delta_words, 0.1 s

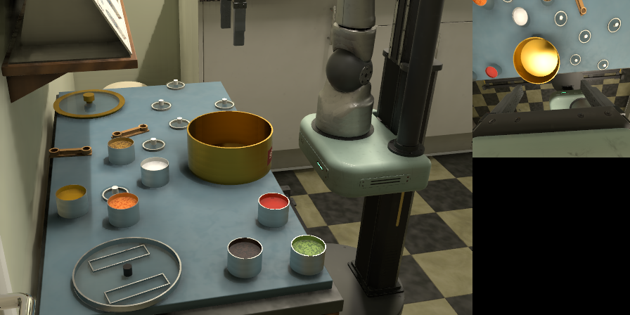R -2 339 1158, 0 100 0, -22 0 97, 110. Base. Camera 1452, 1 48 88, 100 -2 0

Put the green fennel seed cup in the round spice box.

R near 1 tipaway 0 B500533499
